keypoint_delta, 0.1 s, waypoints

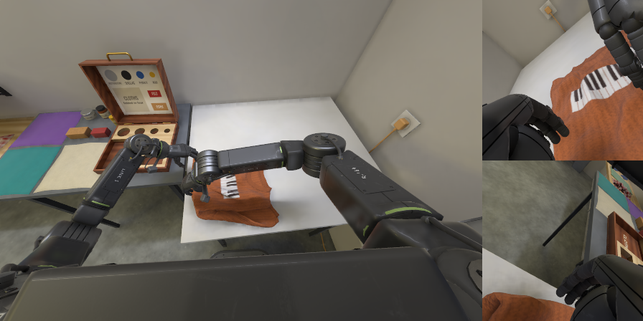R -160 558 228, 12 99 -1, -98 12 13, 42, tips 13 12 105, 18 67 105, 3 67 105, -10 67 102, -23 69 92. L -214 563 362, 12 99 5, -91 13 -40, 42, tips 13 -12 105, 17 -66 106, 3 -67 105, -11 -67 102, -24 -69 92. Base. Head -3 56. Camera 1429, 0 83 55, 100 0 0

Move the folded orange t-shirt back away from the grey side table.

R479504504506498501506502499t500499500i500500500m500500500r500500500 L506500508498502503510498497t500500500i500500500m500500501r500500500l500500500 B500499500 E501500
